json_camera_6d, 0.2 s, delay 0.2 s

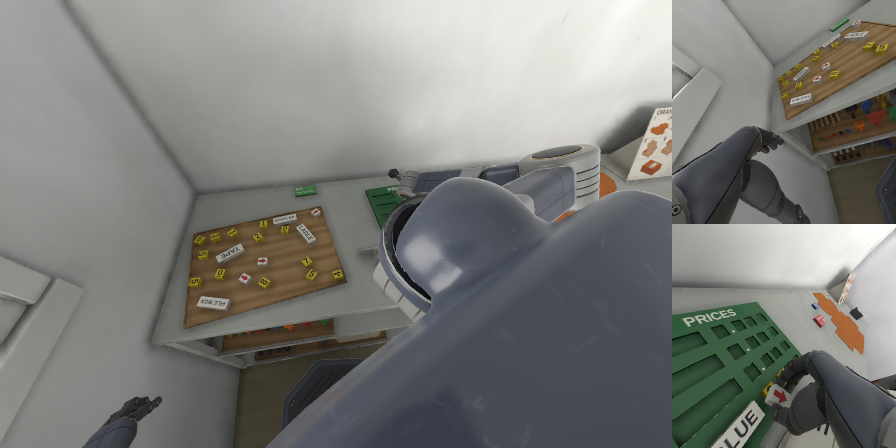R 299 -33 829, 0 62 79, 87 -39 31, 21, tips 15 29 124, 24 65 125, 6 65 125, -10 43 56, -22 42 51. L -326 386 399, 0 61 79, 46 70 -54, 96, tips 15 12 123, 21 -106 124, 4 -106 125, -13 -107 122, -28 -104 102. Base. Head -47 52. Camera 706, 0 -61 -79
{"right": {"position": [0.299, -0.033, 0.829], "rotation": [-0.501, -0.683, 0.532, 0.865, -0.393, 0.312], "gripper": 0.021, "thumb": [0.015, 0.029, 0.124], "index": [0.024, 0.065, 0.125], "middle": [0.006, 0.065, 0.125], "ring": [-0.010, 0.043, 0.056], "little": [-0.022, 0.042, 0.051]}, "left": {"position": [-0.326, 0.386, 0.399], "rotation": [0.887, -0.364, 0.285, 0.462, 0.700, -0.545], "gripper": 0.096, "thumb": [0.015, 0.012, 0.123], "index": [0.021, -0.106, 0.124], "middle": [0.004, -0.106, 0.125], "ring": [-0.013, -0.107, 0.122], "little": [-0.028, -0.104, 0.102]}, "base": [0.000, 0.000, 0.000], "head": [-0.815, 0.908]}

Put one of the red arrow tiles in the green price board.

{"right": {"position": [0.409, -0.048, 0.853], "rotation": [-0.274, -0.760, 0.590, 0.962, -0.216, 0.169], "gripper": 0.005, "thumb": [0.016, 0.045, 0.119], "index": [0.023, 0.057, 0.123], "middle": [0.006, 0.057, 0.122], "ring": [-0.010, 0.044, 0.056], "little": [-0.021, 0.041, 0.052]}, "left": {"position": [-0.326, 0.386, 0.399], "rotation": [0.887, -0.365, 0.284, 0.462, 0.699, -0.545], "gripper": 0.096, "thumb": [0.015, 0.012, 0.123], "index": [0.021, -0.106, 0.124], "middle": [0.004, -0.106, 0.125], "ring": [-0.013, -0.107, 0.122], "little": [-0.028, -0.104, 0.102]}, "base": [0.000, 0.000, 0.000], "head": [-0.814, 0.907]}
